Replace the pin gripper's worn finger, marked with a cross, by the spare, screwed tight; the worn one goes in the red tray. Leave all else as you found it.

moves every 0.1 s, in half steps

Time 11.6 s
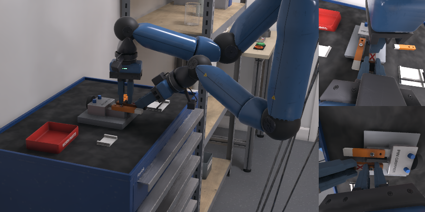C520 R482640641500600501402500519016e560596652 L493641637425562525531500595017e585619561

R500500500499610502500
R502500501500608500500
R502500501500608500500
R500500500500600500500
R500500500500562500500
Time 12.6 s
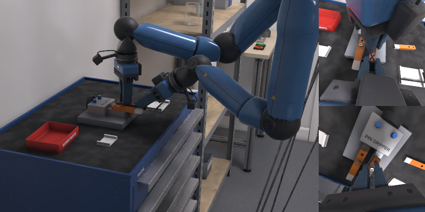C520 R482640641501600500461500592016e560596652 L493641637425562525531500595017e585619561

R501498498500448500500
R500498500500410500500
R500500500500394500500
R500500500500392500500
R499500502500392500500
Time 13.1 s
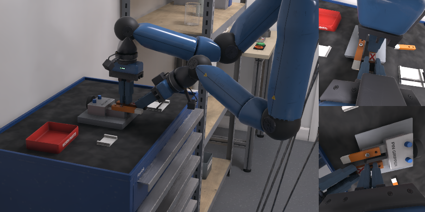C520 R483640641500600501404500529009e560597652 L493641637425562525531500595017e585619561

R499500502500392500500
R499500502500392500500
R499500502500390500500
R499500502500390500500
R497498501500392500500
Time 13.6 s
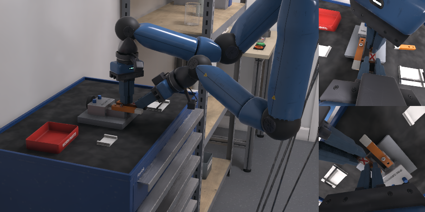C520 R483640641500600500426500433009e560597652 L493641637425562525531500595017e585619561

R497498501500392500500
R497498501500392500500
R497498501500392500500
R496498499499390502500
R496498499499390502500
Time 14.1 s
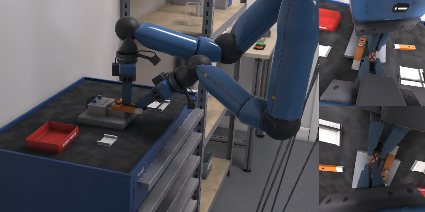C520 R483640641500600500520500402009e560597653 L493641638425562525531500595017e585619561

R496498499499392502500
R496498499500392500500
R497498498500392500500
R497498498499392502500
R497498498499390502500
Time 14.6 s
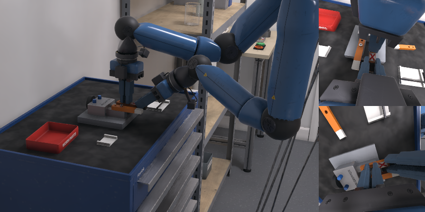C520 R483640641500600500594500467009e560597653 L493641638425562525531500595017e585619561

R497498498499390502500
R498498496499392502500
R498498496499392502500
R499498497500390500500
R499498497500390500500
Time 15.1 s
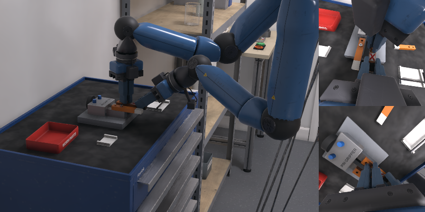C520 R482640641500600500576500565009e560597653 L493641638425562525531500595017e585619561

R499498497500392500500
R499498497500392500500
R501498498500398500500
R501498498500436500500
hold
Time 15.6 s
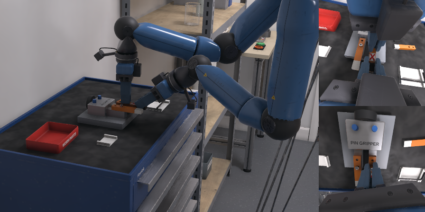C520 R482640641500600500507500600009e560597652 L493641637425562525531500595017e585619561

hold
hold
R501498498498504499514
R501498498498516499507
R501498498500552500500
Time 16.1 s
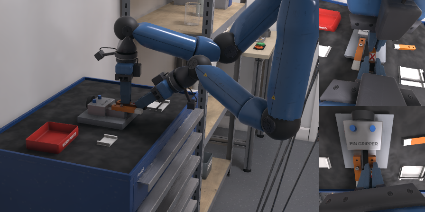C520 R482640641501600500512500599009e560596653 L493641638425562525531500595017e585619561

R501498498500588500500
R501498498500606500500
R500500500500608500500
R500500500500608500500
R499500502500608500500
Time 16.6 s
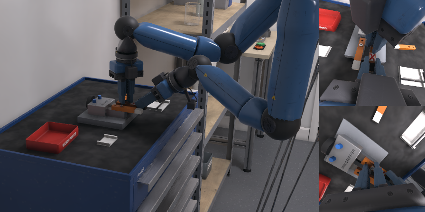C520 R482640641500600499592500539016e560597653 L493641637425562525531500595017e585619561

R500500500500610500500
R500500500500610500500
R500500500500608500500
R500500500500608500500
R502500501500608500500
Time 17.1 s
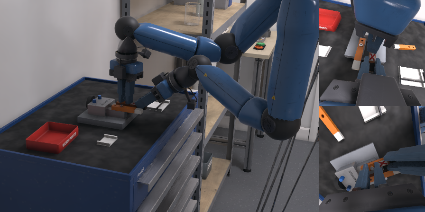C520 R482640641499600500580500440016e560597653 L493641637425562525531500595017e585619561

R502500501500608500500
R500500500500610500500
R500500500498610499500
R500498500498608499500
R500498500500608500500
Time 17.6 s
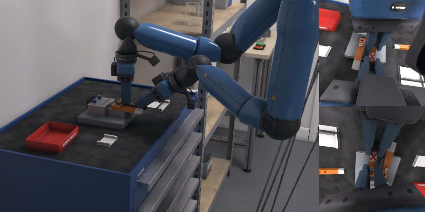C520 R482640641500600500490500401016e560597653 L493641637425562525531500595017e585619561

R500500500500608500500
R500500500500608500500
R500500500500608500500
R501500498500610500500
R501500498500610500500
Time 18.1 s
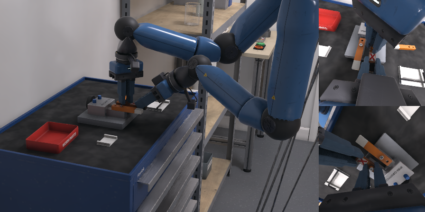C520 R482640641500600500409500458016e560597652 L493641637425562525531500595017e585619561

R500500500500608500500
R500498500500608500500
R502500501500608500500
R502500501500608500500
R500500500500610500500
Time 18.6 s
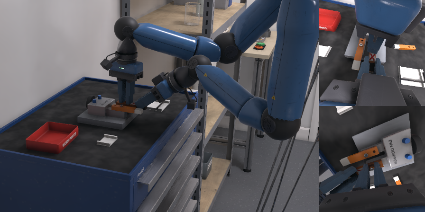C520 R483640641501600500412500548016e560597652 L493641637425562525531500595017e585619561

R500500500500610500500
R500500500500600500500
R500500500500562500500
R500500500500522500500
hold
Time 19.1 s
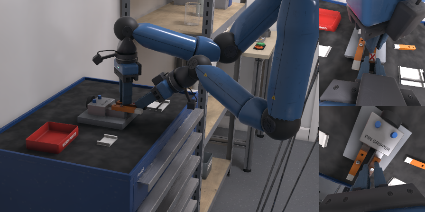C520 R482640641501600500464500593016e560596653 L493641637425562525531500595017e585619561

hold
R502498501500494500484
R503498499500484500500
R500500500500448500500
R500500500500410500500
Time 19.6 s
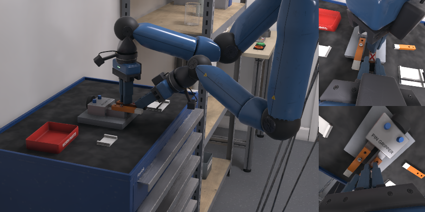C520 R483640641501600500439501579009e560597653 L493641637425562525531500595017e585619561

R500500500502394501500
R500500500502392501500
R500500500500392500500
R500500500500392500500
R500500500500392500500
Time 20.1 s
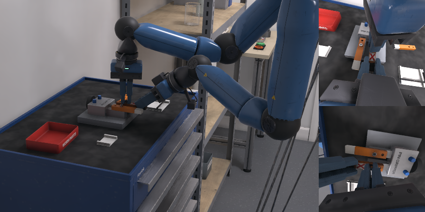C520 R483640641500600501401500488009e560597652 L493641637425562525531500595017e585619561

R500498500500392500500
R500498500500392500500
R498498499500390500500
R498498499500390500500
R498498499500392500500
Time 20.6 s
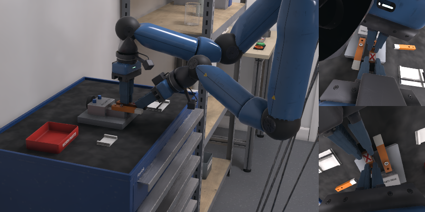C520 R483640641499600500460500409009e560597652 L493641637425562525531500595017e585619561

R498498499500392500500
R498498499500392500500
R498498499500392500500
R498498499500390500500
R498498499500390500500
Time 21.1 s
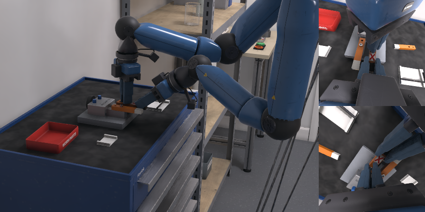C520 R483640641500600500549500413009e560597653 L493641637425562525531500595017e585619561

R498498499500392500500
R498498499500392500500
R498498499500390500500
R498498499500392500500
R498498499500392500500
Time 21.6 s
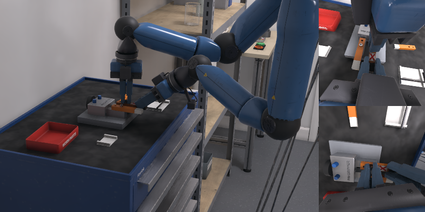C520 R483640641500600500600500508009e560597653 L493641637425562525531500595017e585619561

R498498499499390502500
R498498499499390502500
R498498499500392500500
R500498500500392500500
R500498500499392502500
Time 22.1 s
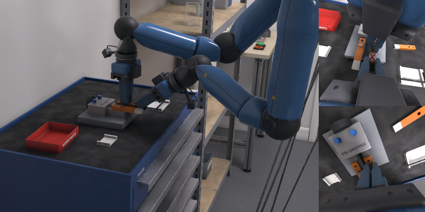C520 R483640641501600500544500590008e560596653 L493641637425562525531500595017e585619561

R500498500499398502500
R500498500500438500500
R498498499500478500500
hold
hold
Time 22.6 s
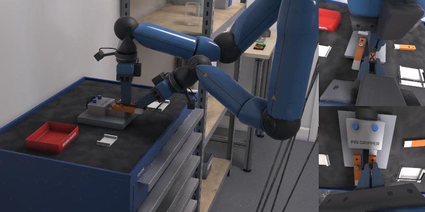C520 R483640641501600500506500600008e560596652 L493641637425562525531500595017e585619561

R500498500500506500514
R500498500500516500507
R500498500499552502500
R500498500499590502500
R500502500500606500500
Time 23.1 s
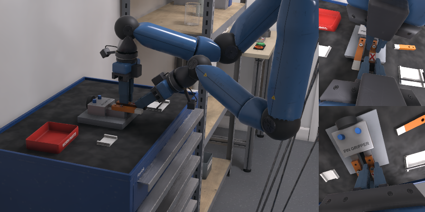C520 R482640641500600499553501585015e560597653 L493641637425562525531500595017e585619561

R500500500501608498500
R501500498501608498500
R501500498500608500500
R500500500500610500500
R500500500500610500500
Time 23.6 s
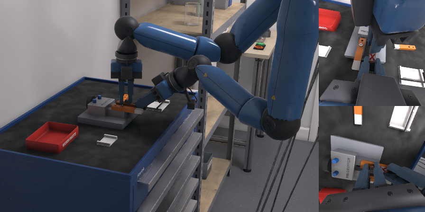C520 R482640641500600500600500498015e560597653 L493641637425562525531500595017e585619561

R500500500500608500500
R502500501500608500500
R502498501500608500500
R500500500500608500500
R500500500500608500500
